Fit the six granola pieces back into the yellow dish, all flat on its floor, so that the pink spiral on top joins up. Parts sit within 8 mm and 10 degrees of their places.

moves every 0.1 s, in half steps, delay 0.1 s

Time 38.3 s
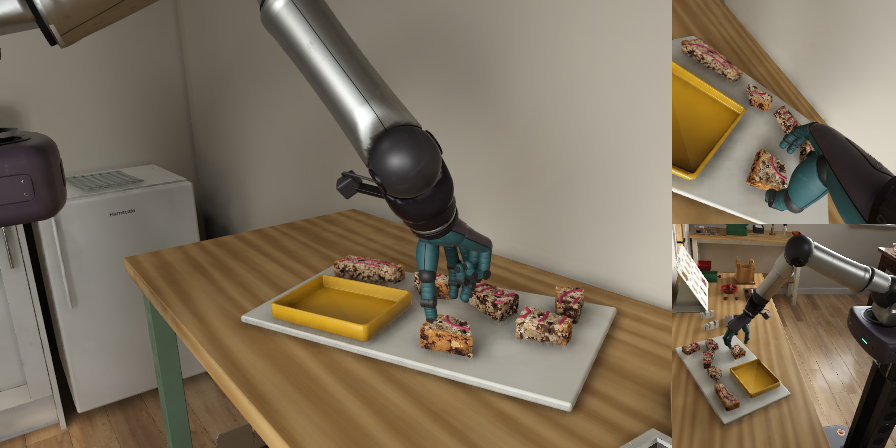C516 R532582424500600500563500578062t515509624i524585625m506585625r490540566l478539560e471464436

hold
hold
R496498498
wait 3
R497500500
R499512498
R499524498
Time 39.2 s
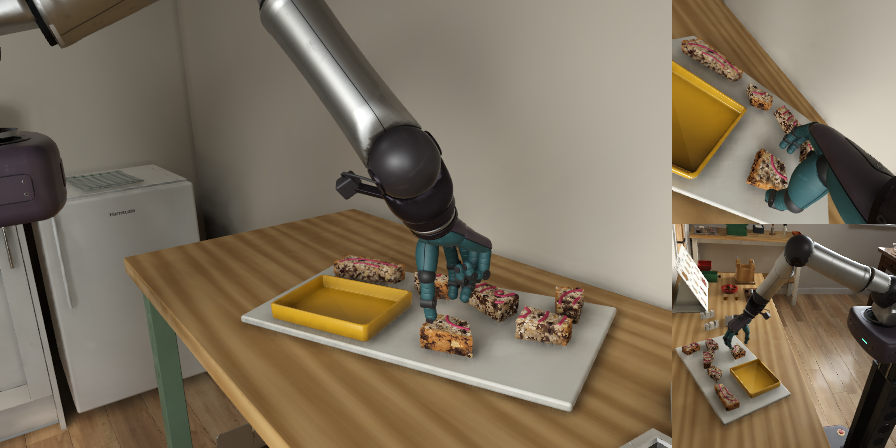C516 R532582424500600500563500578062t515509624i524585625m506585625r490540566l478539560e471464436

R499532498
R499528498
R500524500500500500500
R499518498
R499512498
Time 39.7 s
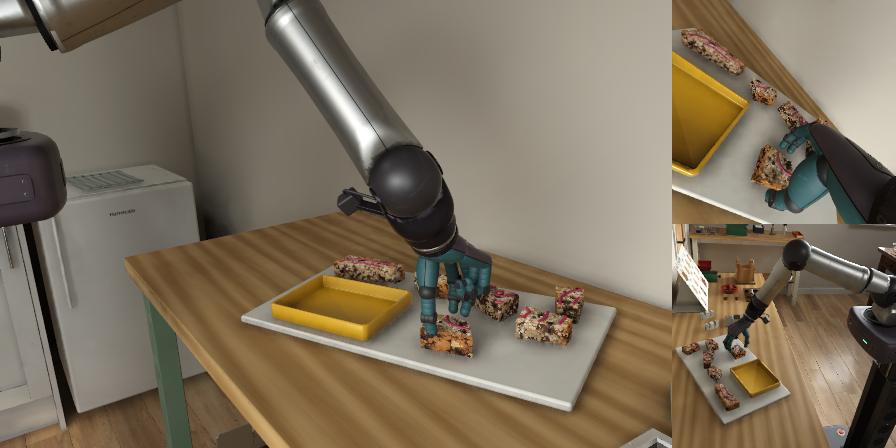C516 R532588424500600500563500578062t515509624i524585625m506585625r490540566l478539560e473468435

hold
hold
hold
Rt500505500i500495500m500495500
hold
Rt500505500i500495500m500495500
